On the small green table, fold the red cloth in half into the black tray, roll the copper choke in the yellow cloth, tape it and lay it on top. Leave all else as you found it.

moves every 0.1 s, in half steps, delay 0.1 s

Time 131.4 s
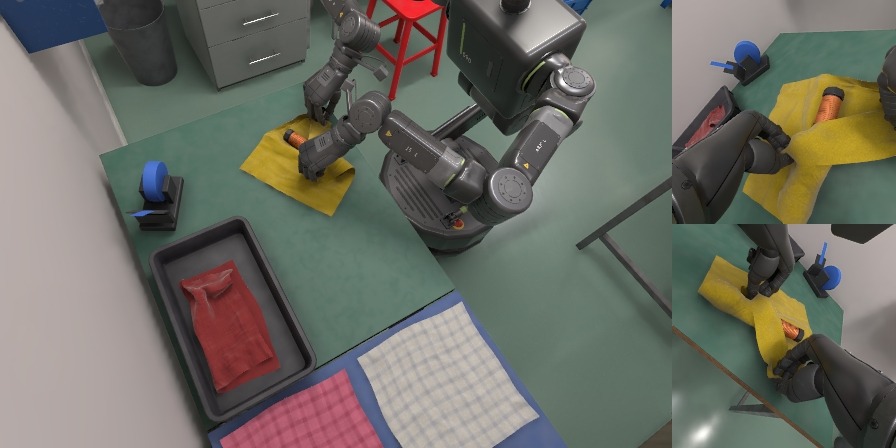C563 R507710431500600501421501439000t515537625i524553626m507549626r490540566l478539560e506670522 L502709390501600500598499522000t516460626i524447626m507449627r490460566l478461560e593676355

Rt500507500i500495499 Lt500493498i499503499
Rt500507499i499497499 Lt501483495i497509497m499510495r500500498l501500498
Rt501514495i497493498m499493496r500500499l501500499 Lt501475491i496512496m498513493r500500497
Rt502523491i496489496m498489494r500500497l501500497 Lt502471488i496514494m497515491r500500497l501500497
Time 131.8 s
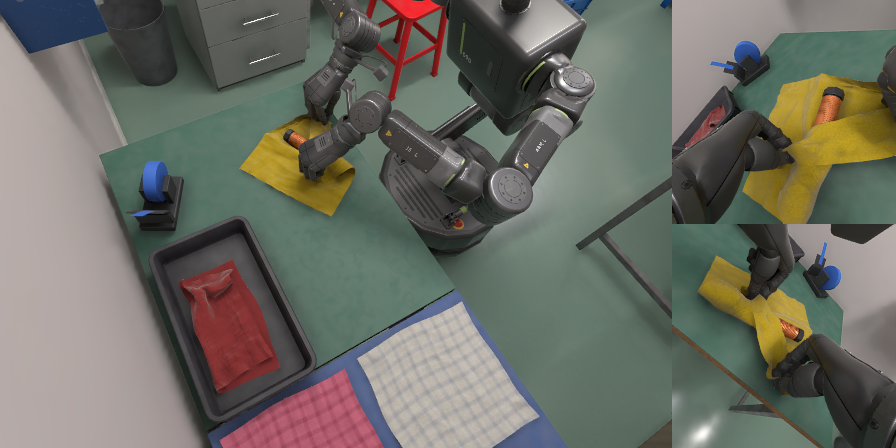C563 R507710431500600501421501439000t515537626i525550626m507549627r490540566l478539560e506670522 L502709390501600500598499522000t516460626i524449626m507449628r490460565l479461559e593676355

Rt502527489i496487495m498487493 Lr500500497
Rm499487493r500500497l501500497 Lt502471489r500500497l501500497
Rr500500497l501500497 Lr500500497
Ri495490496r500500497 Li493511495r500500497l500500498
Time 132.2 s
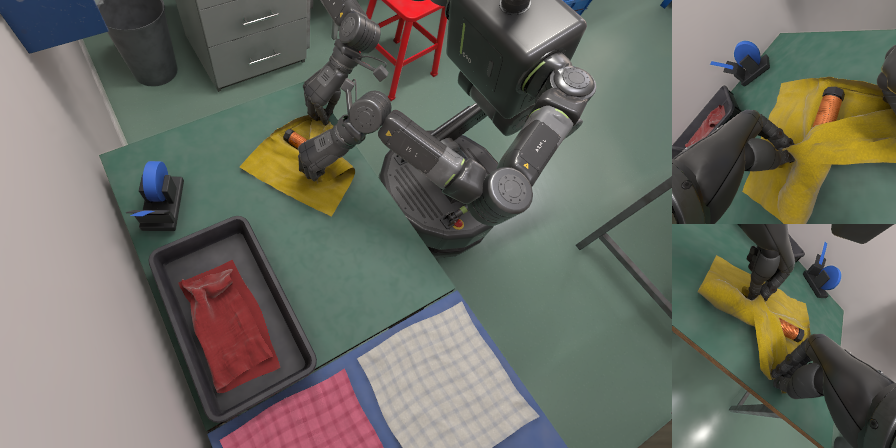C563 R507710431500600501421501439000t515539625i525548625m505548626r490540563l479539557e506670522 L502709390501600500598499522000t517460626i527451625m509449628r490460562l479461556e593676355

Rr500500497l500500498 Lr500500497l500500498
Rr500501497l500500498 Li493512495l500499498
Rl500501498 Lr500499498l500499498
Rr500501498 Li495514494
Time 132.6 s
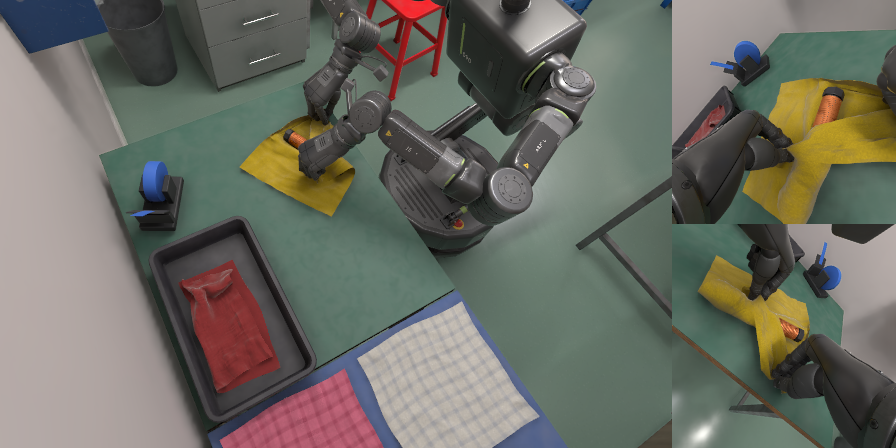C563 R507710431500600501421501439000t515539625i525548625m506548626r490540559l479539553e506670522 L502709390501600500598499522000t516459626i524449626m509449628r491460558l479460553e593676355

R504494503l500501499 L505490502l500499499
R505490504r500501499l500501499 L510480501r499499499
R506486506 L517466502l500499499
R507486508r499501499l500501499 L520460503r499499499l500499499
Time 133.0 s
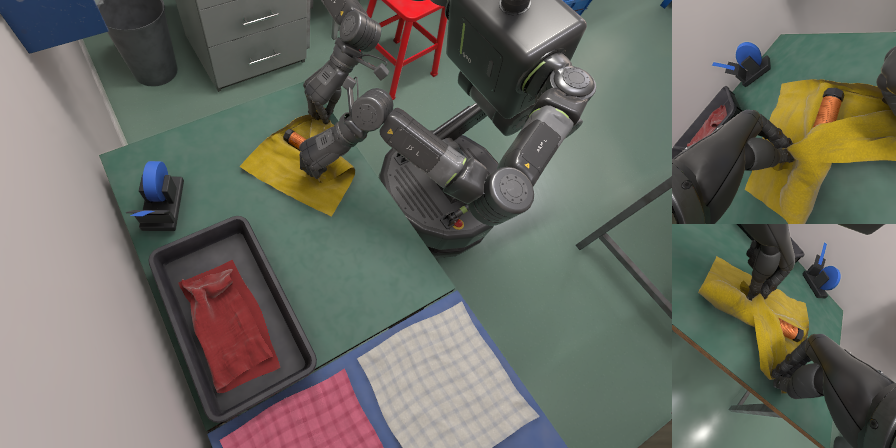C563 R507709431500600501421501439000t515539625i525548625m506548626r490541557l479541552e506670522 L503707390501600500598499522000t516459626i525449626m509448628r490459557l478459551e593675355

R507486508r499501499 L520460503r500498499e509478495
R506486506 L518466504e507480496
R505490504r500501499 L513480502
hold
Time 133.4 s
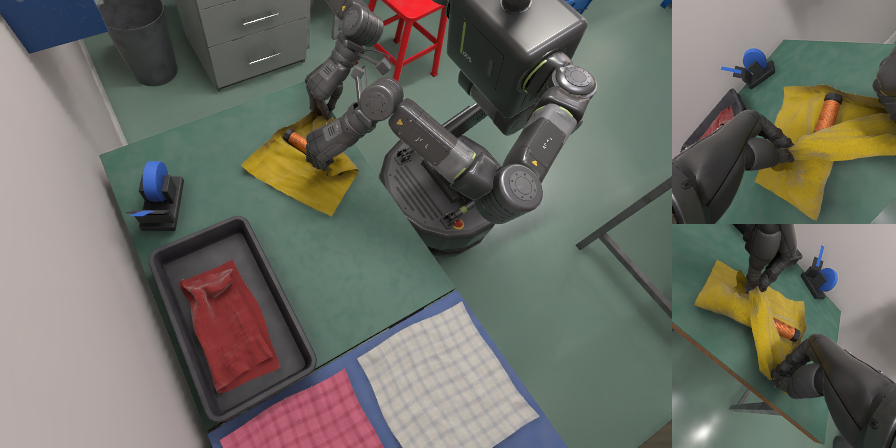C563 R508707432500600501421500439000t515539625i525548625m506548626r490542556l478542551e506668523 L507700390500600500598500522000t516459626i525449626m509448628r490457556l478458551e595671354

L502496499
hold
hold
hold
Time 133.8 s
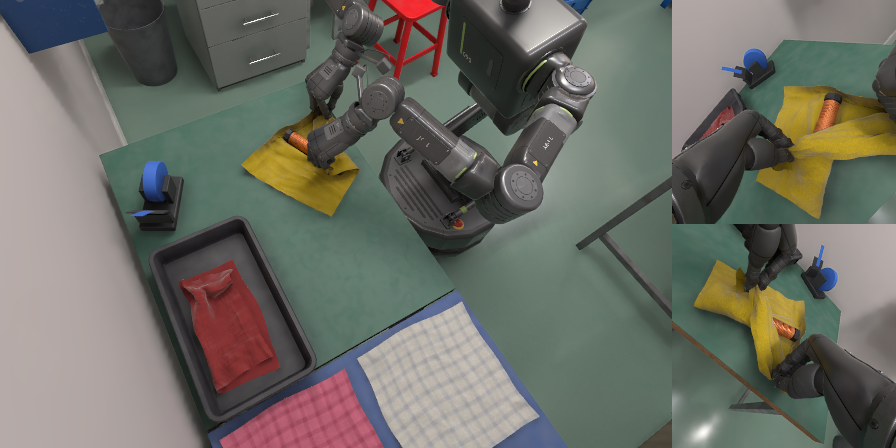C563 R508707432500600501421501439000t515539625i525548625m506548626r490543556l478542551e506668523 L507700390501600500598499522000t516459626i525449626m509448628r490457556l478458551e595671354

R507496505 L516492505500498500500
R511496508 L531488511500496500500
R516494512 L545482516502494499500
R518494515 L554482520501492497500
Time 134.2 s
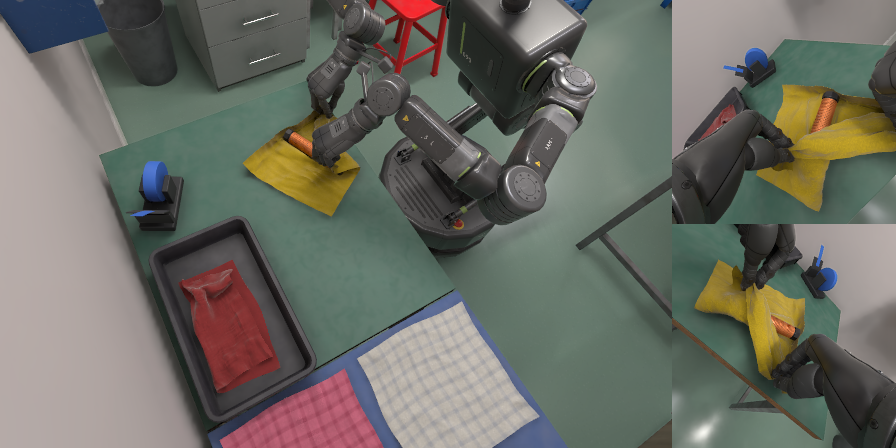C563 R509706433500600501421501439000t515539625i525548625m506548626r490543556l478542551e506668524 L509699391501600500597499523000t516459626i525449626m509448628r490457556l478458551e596670353

R520494516501498497500 L557488521501494497500
R520496516e501492511 L558496523500494496500
R520498516503496496500 L558506523
R520500516504496495500 L555512522502496495500e517500489
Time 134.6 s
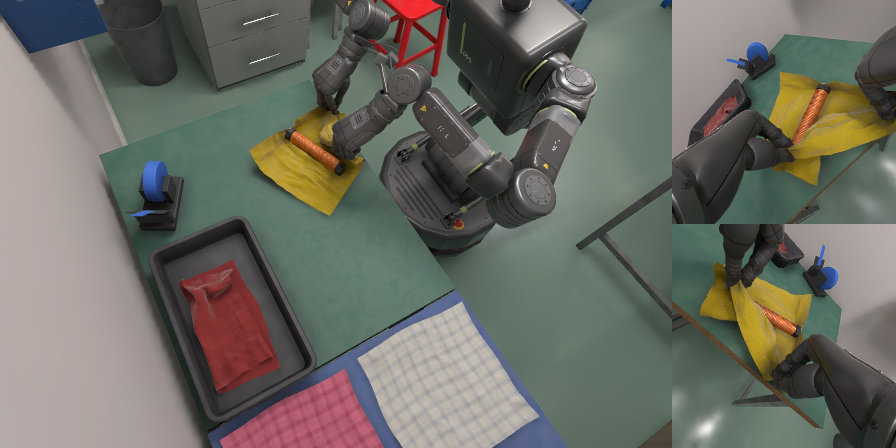C563 R513706436501600501422502438000t515539625i525548625m506548626r490543556l478542551e506667526 L522697396502600500596497528000t516459626i525449626m509448628r490457556l478458551e600670351

R525500516504494495500 L555520522502498495500e518502490
R525500516504496495500 L554522523502498495500
R525498516504496495500 L554524523502500495500
R525502516504498495500 L551526522503500494500
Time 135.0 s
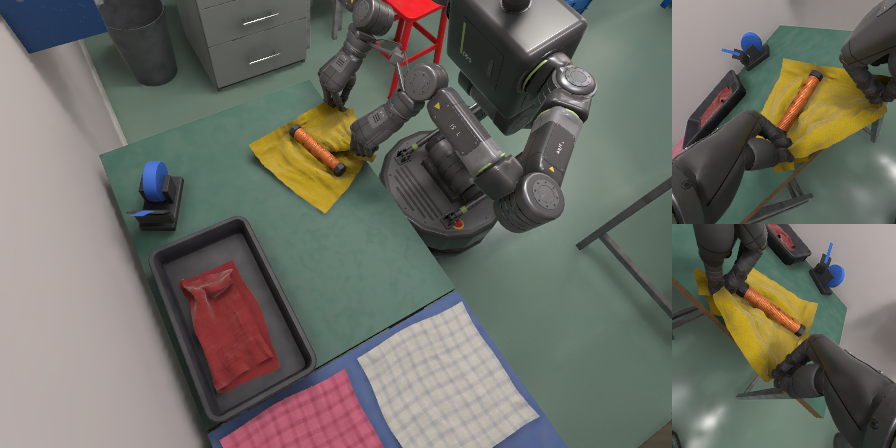C563 R517706439504600504424506436000t515539625i525548625m506548626r490543556l478542551e506666527 L532701400505600501595495530000t516459626i525449626m509448628r490457556l478458551e604670349

R524502514504500495500 L543526520502500492500
R520500512504500495500 L534520516
R513498507 L522512511
hold
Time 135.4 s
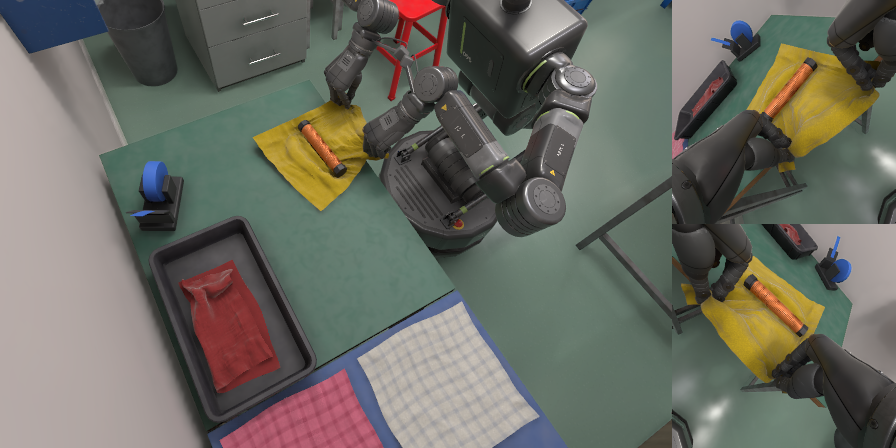C563 R521707442507600506424510435000t515539625i525548625m506548626r490543556l478542551e506667528 L539706404509600503595491530000t516459626i525449626m509448628r490457556l478458551e605673348

hold
hold
R493482495498498501500 L496486497500498500500
R484464488498496501500 L488474491500494500500
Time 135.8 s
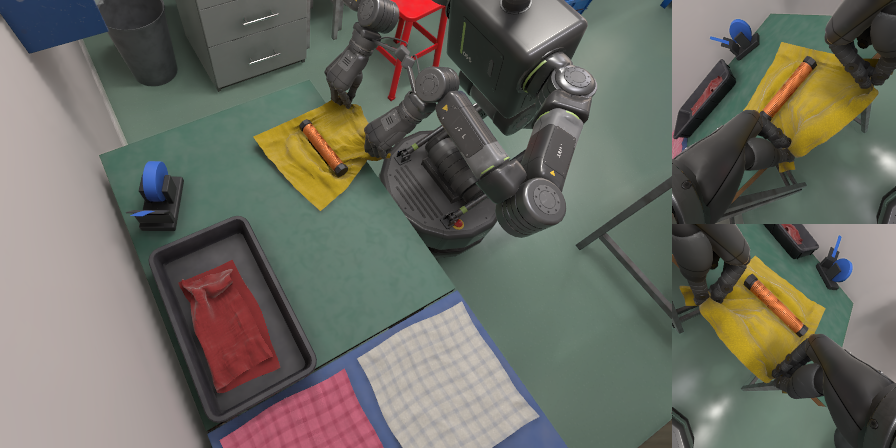C563 R521707442508599507425510435000t515539625i525548625m506548626r490543556l478542551e506666528 L540706404509600503595490530000t516459626i525449626m509448628r490457556l478458551e606673348

R474444482497492504500 L479460486499492503500
R468438479497490504500 L474456482498492505500
R462434475496490505500 L468450479498492505500
R458438473497492504500 L464454476498492505500
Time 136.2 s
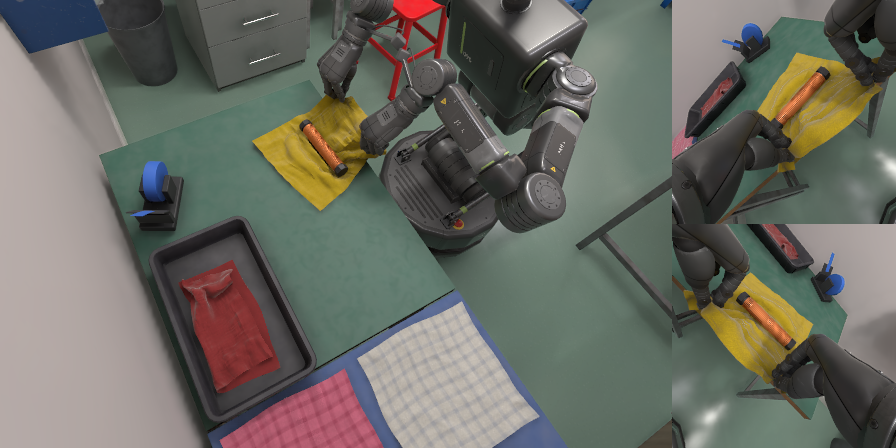C563 R516698438506600506427508432000t515539625i525548625m506548626r490543556l478542551e506663527 L537700402508600502594492534000t516459626i525449626m509448628r490457556l478458551e604670349

R451444468497496504500 L459458475498494505500
R446454463496498502500e500480475 L454464470e489482506
R441468459495500503500 L451474465498498505500e493488504
R437480459496500505500 L450486466497500506500e491494505
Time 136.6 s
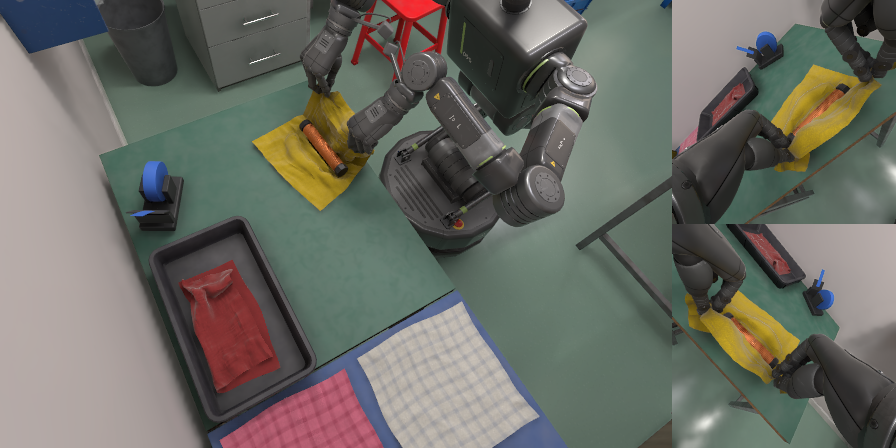C563 R507687432504600504430506429000t515539625i525548625m506548626r490543556l478542551e507659522 L528692396505600502592495538000t516459626i525449626m509448628r490457556l478458551e602666350

R437494459496500505500 L450498466
R437508459496500505500 L451508468497500504500
R440524460 L454522470
R443534463497500504500 L458532473499500503500
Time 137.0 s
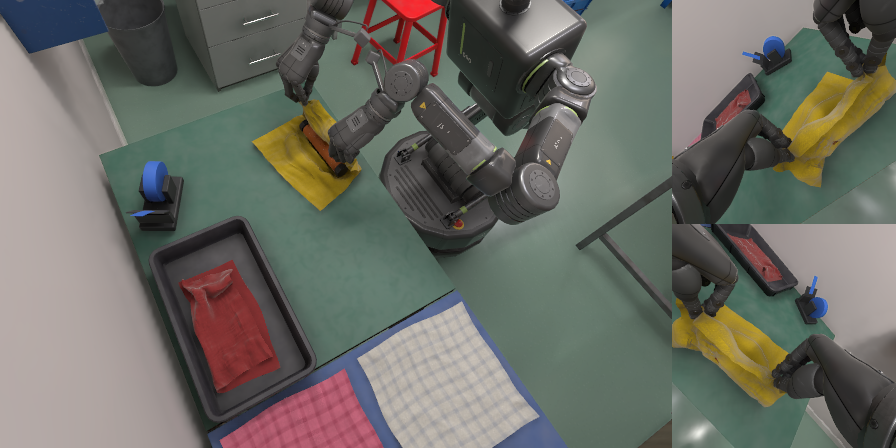C563 R494686423502600502430503429000t515539625i525548625m506548626r490543556l478542551e507659516 L518692389502600500593498538000t516459626i525449626m509448628r490457556l478458551e600666351

R451548468 L468542479499500503500
R461558474 L475546484
R474570482e500532487 L489552492
R485572490 L496550497
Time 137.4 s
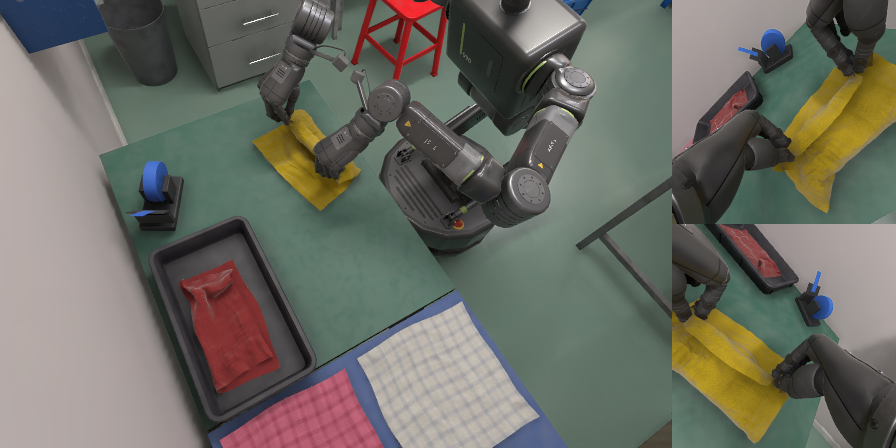C563 R483697416501600501430501429000t515539625i525548625m506548626r490543556l478542551e506664511 L510701384501600500593499538000t516459626i525449626m509448628r490457556l478458551e598670352

R496562497 L504542503
R502552504 L507534505
R504528503 L507518505
R504510503
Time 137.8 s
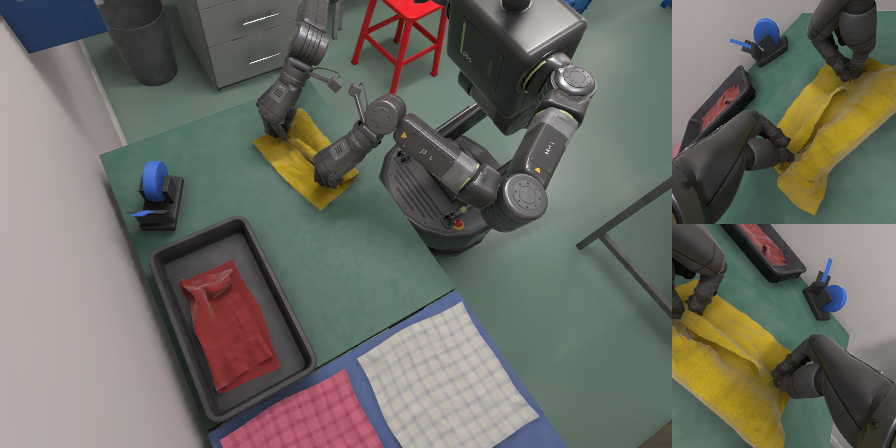C563 R481708415500600501430501429000t515539625i525548625m506548626r490543556l478542551e506670511 L510709384501600500593499538000t516459626i525449626m509448628r490457556l478458551e599675352

hold
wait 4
R501498502
hold
hold
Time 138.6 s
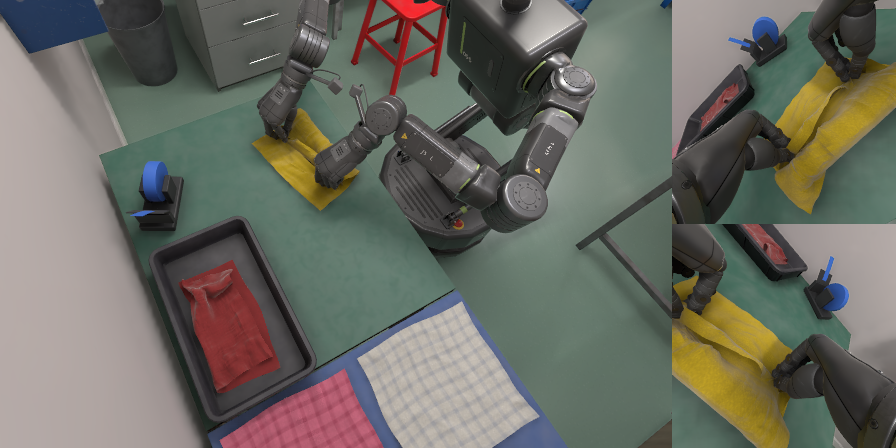C563 R482710415500600501430501429000t515539625i525548625m506548626r490543556l478542551e506671511 L511710384501600500592499538000t516459626i525449626m509448628r490457556l478458551e599676351

Rt502522491i496492497m499491494r500500501l500500501 Lt501475490i495512495m496513492r500500501l500500501
Rt501510495i498502500m500501497r500500503l501499503 Lt500489496i498501499m498503496r500501502l500500503
Rt500496498i500511500m502513499r500498508l501498507 Lt499506498i499495499m498492498r500501505l501502506
Rt500490499i500515500m502515500r500499506l500499505 Lt500510498i500488499m499486499r500502505l501502507
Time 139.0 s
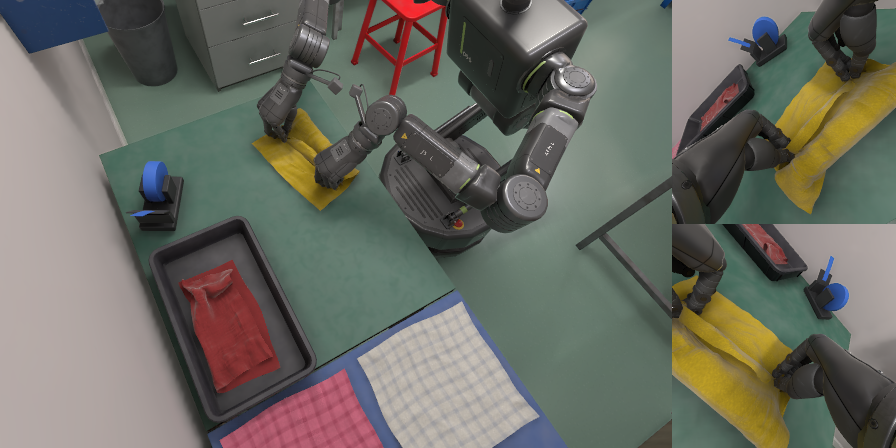C563 R482710415500600501430501429000t515539625i524549625m504548625r490542557l478541552e506671511 L511710384501600500592499538000t516459626i524448626m508448627r490457557l478458552e599676351

Rt500487501i500515500m502515501r500499503l500499502 Lt499514498i499487499m498488499
R501496502t500492501i500509500m501507501r500500502l500500502 Lt499511500i500491500m499494500r500500502l500501503
Rt500498501i500502500r500500502 Lt499509500i500497500r500500502
Rm500499500r500500502 Lt500506501r500500502
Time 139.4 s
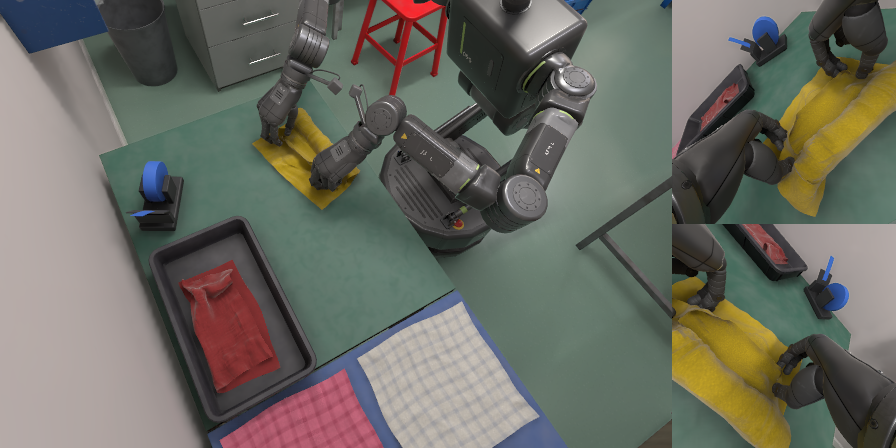C563 R481710415500600501430501429022t515529624i524565626m507565625r490541563l478539557e506671511 L511710384501600500592499538019t515469623i524435625m506435625r490459562l479461559e599676351

Rt500501500r500500502l500500501 Lt500505501m500501500r500500502
Rr500499501 Lt501502500i500499500r500501503
Lt501493499i499502500m500503499r500501501l501500499
Lt502487497i499505499m500506498r500500497l501500497
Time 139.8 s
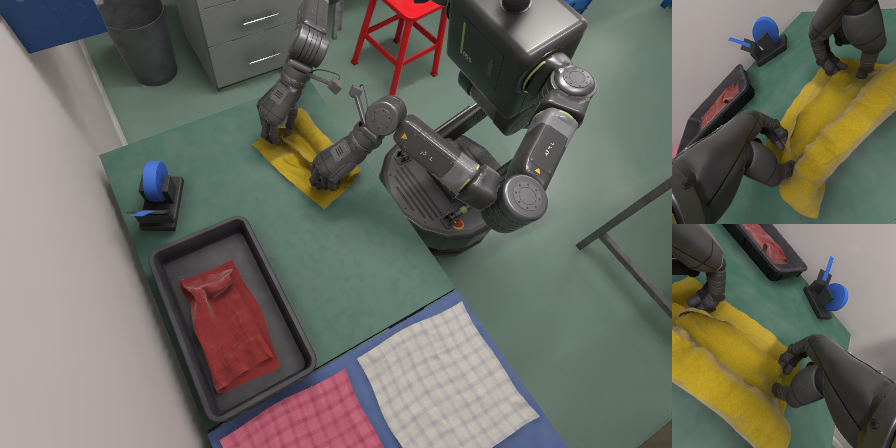C563 R481710415500600501430501429020t515530625i524565626m507564625r490540566l478540559e506671511 L511710384501600500592499538022t515472624i524435625m506436625r490460566l478461559e599676351

Lt502481495i499508498m500508497r500500497
Lt501487496r500500497l501500497
Lt500495499r500500497l501499498
R501494502 L500492500t499504502i500500501m500500501l501499498
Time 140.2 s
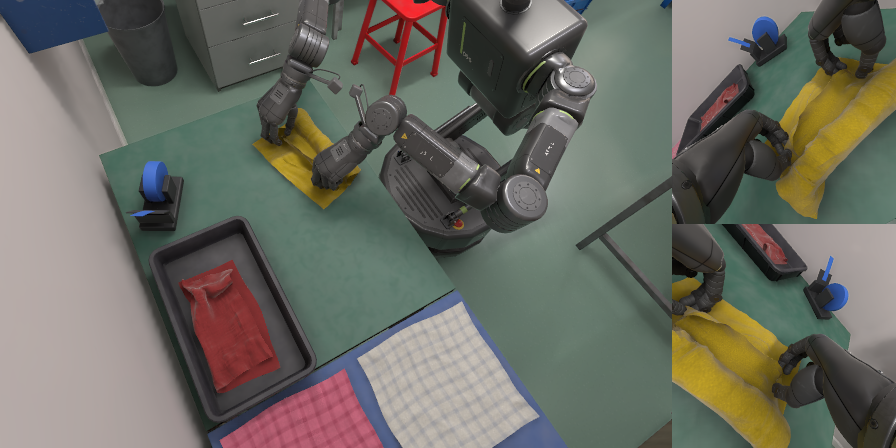C563 R481709415500600501430501429020t515530625i524565626m507564625r490540566l478540559e506671511 L511710384501600500592499538000t516455619i523442623m506444623r490460562l479461556e599676351

R501478502 L502476499t499506503i500499501m500498502r500500497l500500498
R500456509498498501500 L505456502501500502500t499507503l500500498
R497430524495496503500 L511436508498498505500r500499498l500499499e499468498
R495420546492492507500e498472551 L517430518496496509500t500507502i501498501m500496501r499499502l500500502e500464500
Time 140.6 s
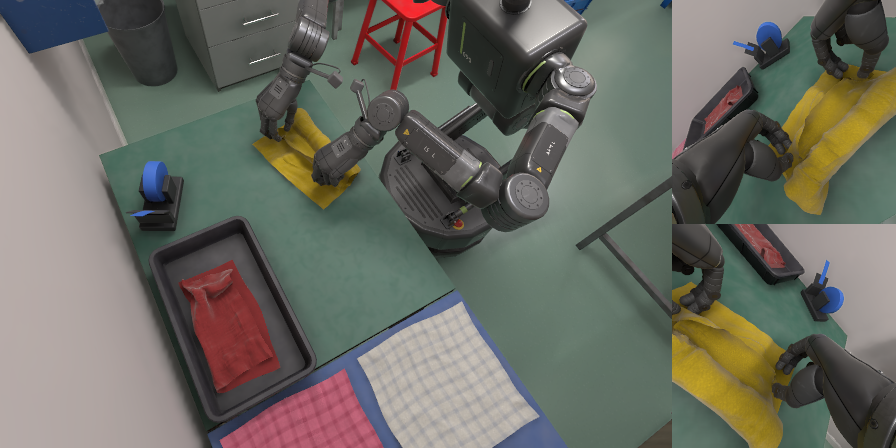C563 R481704416500600500431500428020t515530625i524565626m507564625r490540566l478540559e506670511 L511704384500600500592500538005t515462623i523441624m506442624r491460559l479460553e599674351

R491430575485486510500e501484590 L525444537494494515500t500508501i501495501m500494501r500501504l500501504
R491448587482482512500 L528468546492494515500t500507501r500502504l500501502
R495476562489488508500 L518488533494496510500m500497500r500501503l500500502
R499490523 Lr500500502l500500502
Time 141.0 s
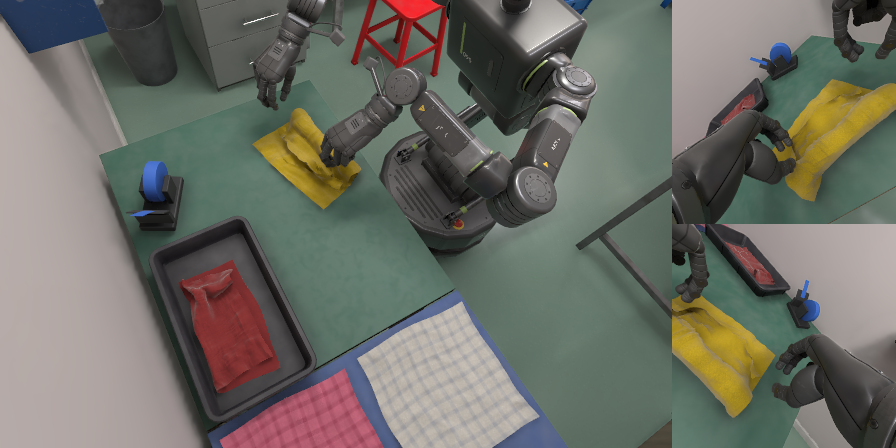C563 R479692430493599490438488423020t515530625i524564625m507564625r490540566l478540559e506666527 L515695391491599495591510541018t515470624i524437625m506437625r490461563l479461556e600669351

R502500499500498500500 Ll501501502
Lr500500502l500500502
Lr500499501
Lr500499501
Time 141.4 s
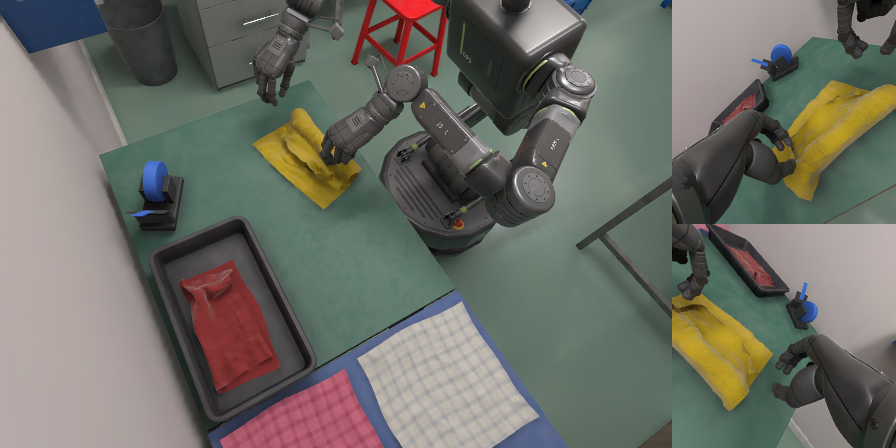C563 R479692430493599489439487422020t515530625i524564625m507564625r490540566l478540559e507667531 L515695391491599495590511542020t515471624i524436625m506436625r490461565l479461559e599669351

R502490520496496502500 L508494511497498504500
R497478557489488508500 L519490531495496512500
R493466592483482514500 L530486550492496518500
R492462607479480516500 L532484558491494521500
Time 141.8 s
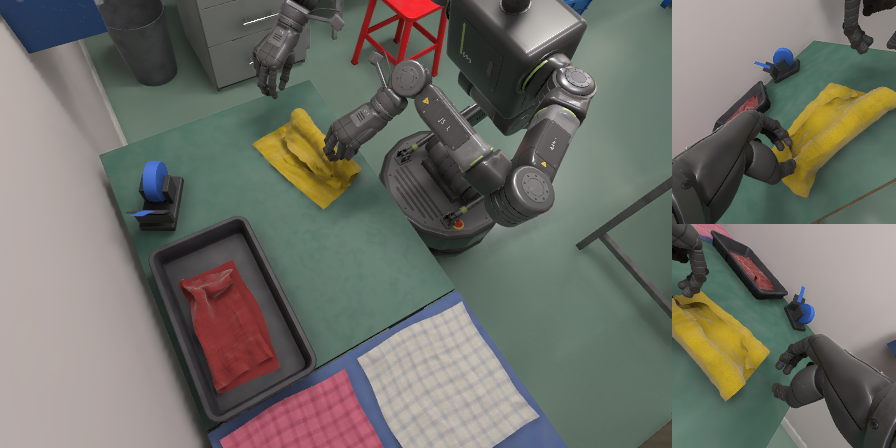C563 R478690437490598484443482420020t515530625i524564625m507564625r490540566l478540559e508668536 L517694394486599493589516543020t515471624i524436625m506436625r490460566l478461559e599668352

R493466595480480513500 L529486553492494518500
R494474572483484511500 L523490538494494515500
R496482543490490507500 L514494522496496509500
R501492518 L508496507
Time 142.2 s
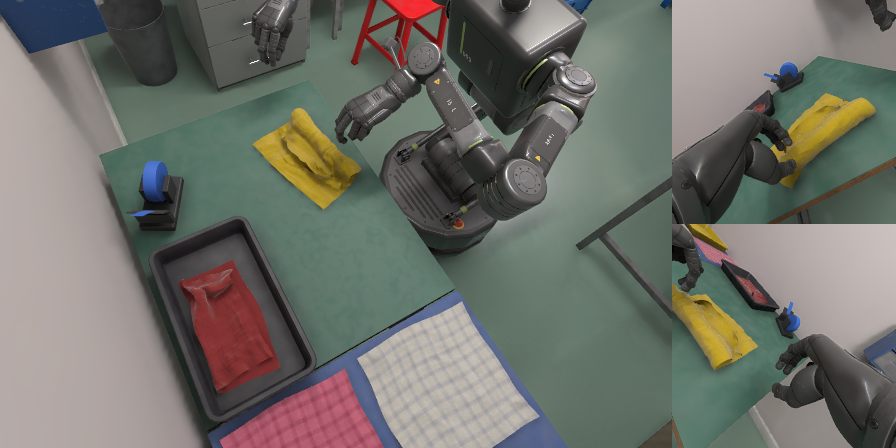C563 R476684454484594470456466417020t515530625i524564625m507564625r490540566l478540559e515672557 L521692404475596487585529545020t515471624i524436625m506436625r490460566l478461559e595668354

R502496504
L502498499
hold
hold
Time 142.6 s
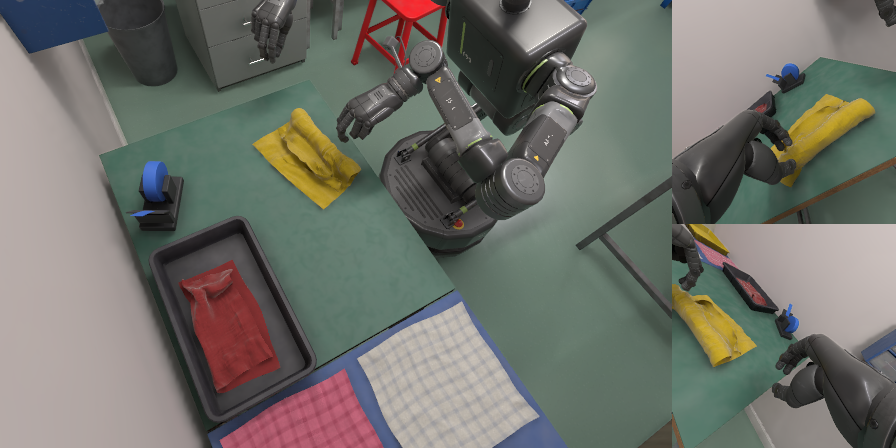C563 R476683455484594470457466417020t515530625i524564625m507564625r490540566l478540559e517672560 L522692404474596486584529545020t515471624i524436625m506436625r490460566l478461559e595668354

hold
R504496498
hold
hold
R504498498
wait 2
Li500499500
Lt512495500i501490501m500496502r500500501
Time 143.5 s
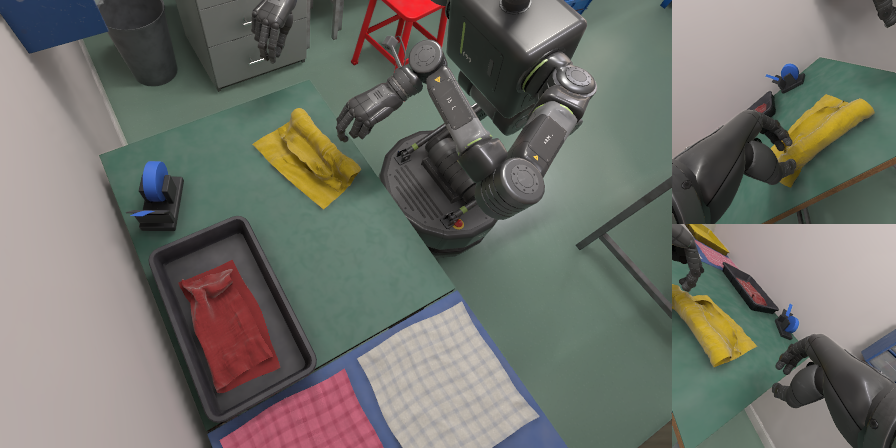C563 R476683455484594470456466417020t515530625i524564625m507564625r490540566l478540559e517672560 L522692404474596486584529545020t515471624i524436625m506436625r490460566l478461559e594668355

Lt536479493i503466499m501476505r499501513l500501504
Lt548461479i503443488m500444499r496478546l498496526
Lt537448463i501438474m499432486r493427549l488462544
Lt506445457m498440473r493397513l485425526
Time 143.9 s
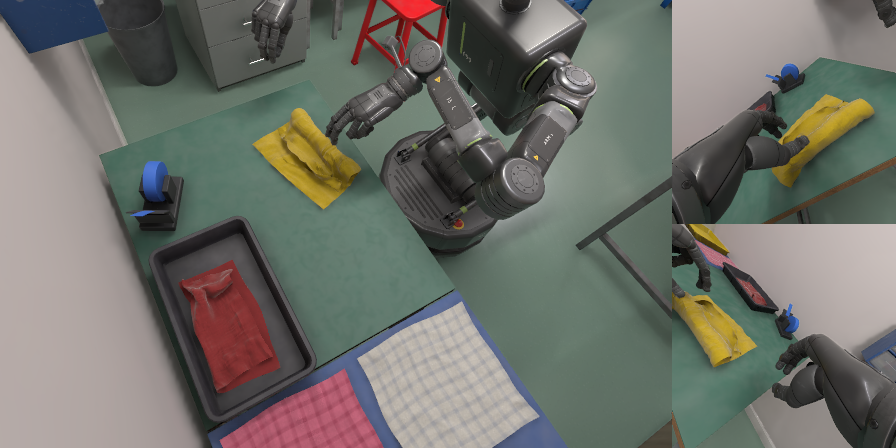C563 R476683455484594470456466417020t515530625i524564625m507564625r490540566l478540559e517672560 L522692404474596486584529545032t551452618i527401624m507408631r490460586l476463568e594668355

Lt491463469i499483487r496425489l484425498
Lt491484486i500492492m499486487l489456482
Lt492495498m499496495r500490491l497486490
Lt511507502r500495494l501502503
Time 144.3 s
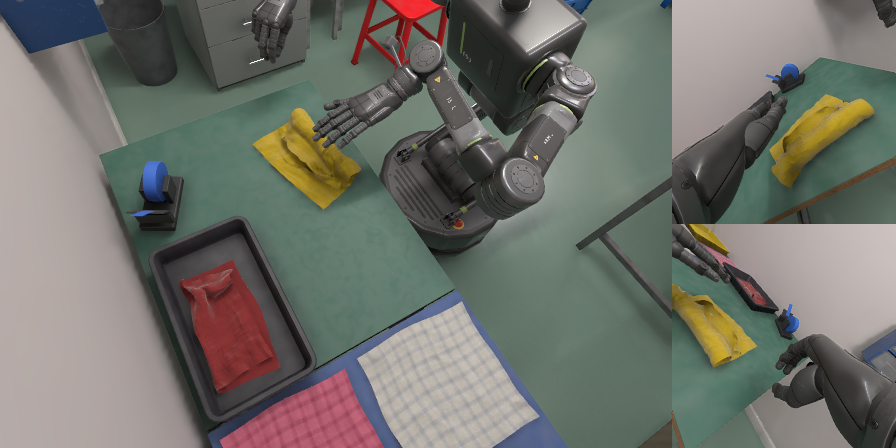C563 R476683455484594470456466417020t515530625i524564625m507564625r490540566l478540559e517672560 L522692404474596486584529545030t560398574i526359599m505348604r482361604l461380588e594668355

Lt519512501m500499499r500496495l499498498
Lt519511499
Lt518510494
Lt517511492
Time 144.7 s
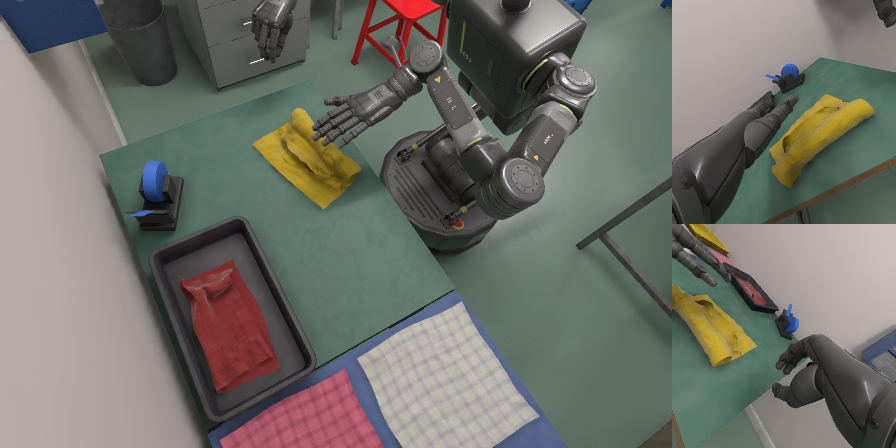C563 R476683455484594470456466417020t515530625i524564625m507564625r490540566l478540559e517672560 L522692404474596486584529545042t577409575i527357597m504347602r482356598l460378586e594668355

Lt516512493
Lt515514494
Lt515517494
Lt514517493
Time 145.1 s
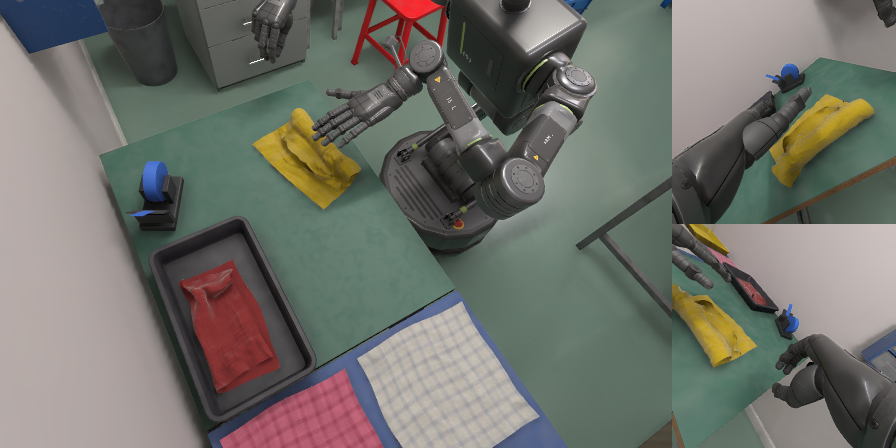C563 R476683455484594470456466417020t515530625i524564625m507564625r490540566l478540559e517672560 L522692404474596486584529545057t597424567i527357597m504347602r482356598l460377586e594668355

Lt513518493
Lt511519492
Lt509519492
Lt508518491
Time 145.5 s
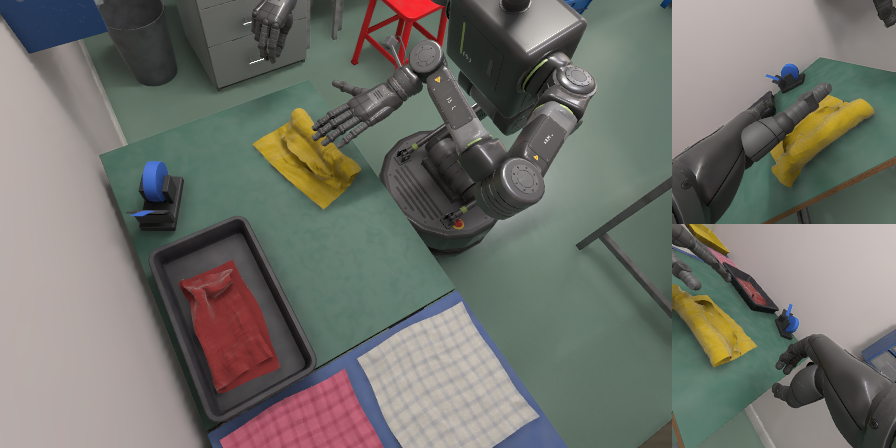C563 R476683455484594470456466417020t515530625i524564625m507564625r490540566l478540559e517672560 L522692404474596486584529545080t614447557i527357597m504347602r482356598l460377586e594668355

Lt506516492
Lt505517492
Lt503520491
L504498498t502521490
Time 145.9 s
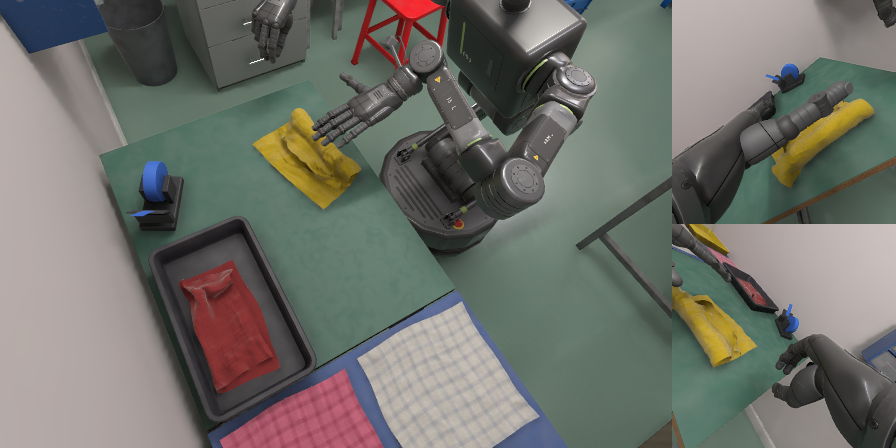C563 R476683455484594470456466417020t515530625i524564625m507564625r490540566l478540559e517672560 L522692404474596486584529545096t622468547i527357597m504347602r482356598l460377586e594668355

Lt501521489
Lt500517489
Lt500511492
Lt499508495
